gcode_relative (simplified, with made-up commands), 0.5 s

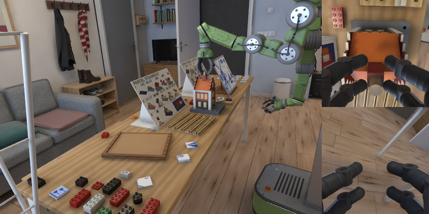R 322 -363 636, 88 -22 -42, 5 -84 55, 29, tips 18 -23 147, 18 22 147, -18 22 147, -18 -22 147. L 566 190 1005, -2 -1 -100, -99 -17 2, 20, tips 18 19 147, 18 -17 147, -18 -18 147, -18 18 147. Base. Camera -82 1417 1278, 61 -72 -34, -78 -63 -7

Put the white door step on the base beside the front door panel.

T1 G91 G1 X0.0 Y0.0 Z0.0 A0.0 B0.0 C0.0 S29.9
T2 G91 G1 X0.3 Y0.7 Z10.8 A0.0 B0.0 C0.0 S26.3
